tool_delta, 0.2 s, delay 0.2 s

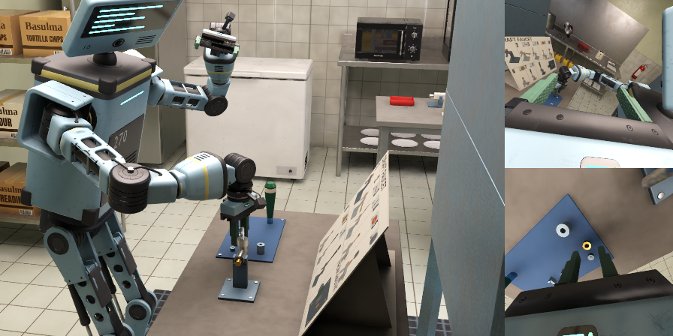R -31 770 1530, 1 100 0, -56 1 -83, 34. L -112 318 1932, -1 12 -99, -97 -25 -2, 110. Base. Camera 823, 0 35 94, 100 -1 0

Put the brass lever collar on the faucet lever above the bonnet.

R503497526500500491500 L500500500
